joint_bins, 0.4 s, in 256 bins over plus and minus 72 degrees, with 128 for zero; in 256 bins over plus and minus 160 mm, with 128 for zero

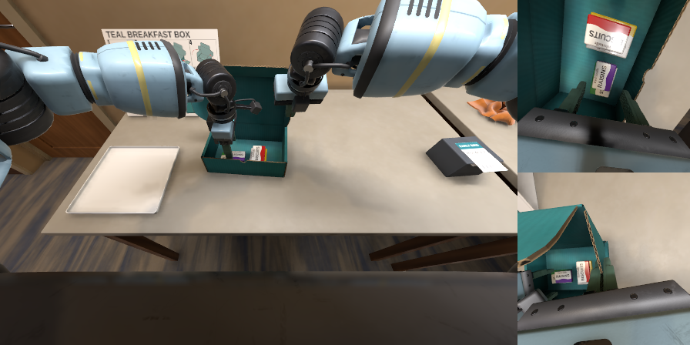R joints 133 24 -100 92 -101 75 67, 617 -90 180, 43 2 -90, 5 -100 0, 2. L joints 130 19 -111 82 -80 71 -32, 580 88 80, 6 -2 -100, -100 5 -6, 63. Torso joints 369. Base. Head 0 55. Camera 199 0 479, 57 0 -82, 0 -100 0

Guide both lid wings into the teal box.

128 128 128 128 128 128 128 0 139 141 131 140 134 128 145 138 129 128 128 128 128 128
